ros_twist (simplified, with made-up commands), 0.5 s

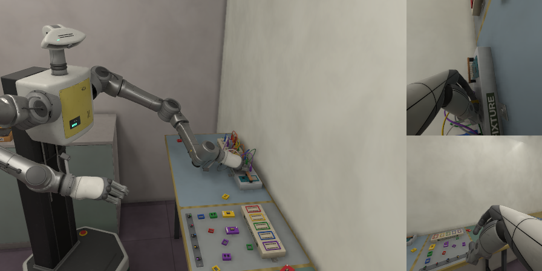R 536 -419 281, 43 60 -67, 90 -22 38, 8, tips 17 33 122, 19 68 124, 7 46 80, -11 44 71. L 833 278 42, 32 73 -60, -94 33 -11, 0, tips 18 -40 121, 19 -60 123, 7 -49 67, -11 -47 60. Base. Camera 967 -1196 901, -21 88 -42, 97 25 5

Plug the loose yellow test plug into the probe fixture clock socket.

right_twist: {linear: {x: 0.001, y: 0.001, z: -0.001}, angular: {x: 0.00, y: 0.00, z: 0.00}}
right_gripper: {position: 0.008}
right_thumb: {thumb_x: 0.000, thumb_y: 0.000, thumb_z: 0.000}
right_index: {index_x: 0.000, index_y: 0.000, index_z: 0.000}
right_middle: {middle_x: 0.000, middle_y: 0.000, middle_z: 0.000}
right_ring: {ring_x: 0.000, ring_y: 0.000, ring_z: 0.000}
left_twist: {linear: {x: -0.002, y: -0.005, z: 0.012}, angular: {x: 0.03, y: 0.06, z: 0.00}}
left_gripper: {position: 0.000}
left_thumb: {thumb_x: 0.000, thumb_y: 0.000, thumb_z: 0.000}
left_index: {index_x: 0.000, index_y: 0.000, index_z: 0.000}
left_middle: {middle_x: 0.000, middle_y: 0.000, middle_z: 0.000}
left_ring: {ring_x: 0.000, ring_y: 0.000, ring_z: 0.000}
cmd_vel: {linear: {x: 0.000, y: 0.000}, angular: {z: 0.000}}
